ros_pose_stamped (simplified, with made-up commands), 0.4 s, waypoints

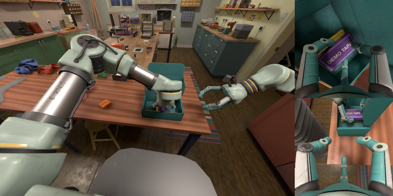R 476 -221 122, -2 74 -67, 87 -31 -38, 71, tips 0 -43 146, 38 22 146, -38 22 147. L 522 -25 54, 54 2 -84, 84 2 54, 53, tips 0 30 145, 34 -15 146, -33 -15 146. Base. Camera 109 10 469, 72 11 -68, 14 -99 0
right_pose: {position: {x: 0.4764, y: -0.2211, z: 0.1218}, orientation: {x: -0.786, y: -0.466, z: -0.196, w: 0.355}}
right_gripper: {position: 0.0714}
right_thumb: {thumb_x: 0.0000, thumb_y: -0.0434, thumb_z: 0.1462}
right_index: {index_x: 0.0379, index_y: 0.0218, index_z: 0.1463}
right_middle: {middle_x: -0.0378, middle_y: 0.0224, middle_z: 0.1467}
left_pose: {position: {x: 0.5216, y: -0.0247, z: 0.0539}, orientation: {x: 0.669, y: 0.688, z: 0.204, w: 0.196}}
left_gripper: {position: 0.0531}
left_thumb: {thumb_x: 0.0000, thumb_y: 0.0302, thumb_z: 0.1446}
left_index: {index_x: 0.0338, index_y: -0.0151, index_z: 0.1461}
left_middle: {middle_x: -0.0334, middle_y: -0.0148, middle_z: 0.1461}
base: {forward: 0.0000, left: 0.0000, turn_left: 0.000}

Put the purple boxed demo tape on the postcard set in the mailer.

right_pose: {position: {x: 0.4762, y: -0.2214, z: 0.1221}, orientation: {x: -0.786, y: -0.466, z: -0.196, w: 0.355}}
right_gripper: {position: 0.0717}
right_thumb: {thumb_x: 0.0000, thumb_y: -0.0436, thumb_z: 0.1462}
right_index: {index_x: 0.0381, index_y: 0.0221, index_z: 0.1464}
right_middle: {middle_x: -0.0381, middle_y: 0.0225, middle_z: 0.1468}
left_pose: {position: {x: 0.5215, y: -0.0250, z: 0.0436}, orientation: {x: 0.668, y: 0.687, z: 0.204, w: 0.198}}
left_gripper: {position: 0.0386}
left_thumb: {thumb_x: 0.0000, thumb_y: 0.0299, thumb_z: 0.1445}
left_index: {index_x: 0.0218, index_y: -0.0124, index_z: 0.1434}
left_middle: {middle_x: -0.0218, middle_y: -0.0121, middle_z: 0.1435}
